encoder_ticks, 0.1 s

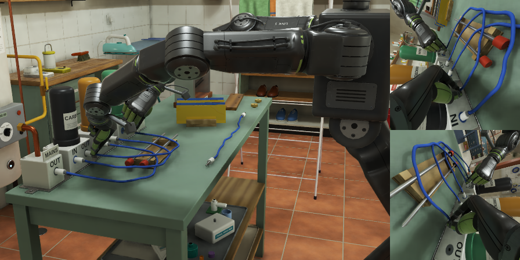R joints 93 14 -132 50 -9 29 68, 671 -75 51, 50 1 -87, -1 100 0, 0, tips 20 35 126, 17 52 126, 6 43 70, -10 41 62, -21 40 56. L joints 93 21 -133 48 -5 34 60, 679 144 54, 51 0 -86, 0 100 -1, 0, tips 18 -37 125, 17 -52 126, 7 -44 71, -10 -41 63, -21 -40 57. Torso joints 436. Base. Camera 33 1179 474, 30 -91 -29, -95 -31 -1
3103,2210,543,2617,1951,2381,2824,0,20,35,126,17,52,126,6,43,70,-10,41,62,-21,40,56,3102,2283,538,2600,1996,2434,2734,0,18,-37,125,17,-52,126,7,-44,71,-10,-41,63,-21,-40,57,436,0,0,2048

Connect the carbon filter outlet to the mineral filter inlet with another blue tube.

3078,2191,555,2545,1952,2403,2810,0,16,48,122,18,44,123,6,43,71,-10,41,62,-21,40,56,3086,2269,545,2557,1998,2448,2728,0,16,-47,122,18,-43,122,6,-44,72,-10,-41,63,-21,-40,57,436,0,0,2048
